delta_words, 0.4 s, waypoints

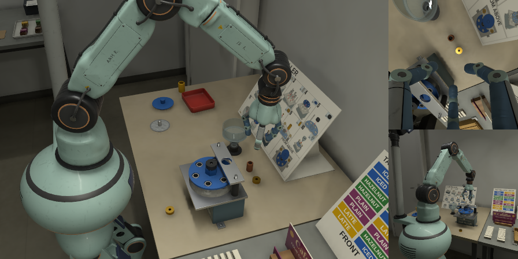R 185 731 873, -7 99 7, 70 10 -71, 51, tips 0 -39 147, 27 15 147, -26 15 147. Base. Camera 1727, -1 62 78, 100 2 0

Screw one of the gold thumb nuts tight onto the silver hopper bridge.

R right 9 down 42 away 7 tipnear 1 ccw 10 tipright 1 close 31t500514498i488494496m512493496 B500500500
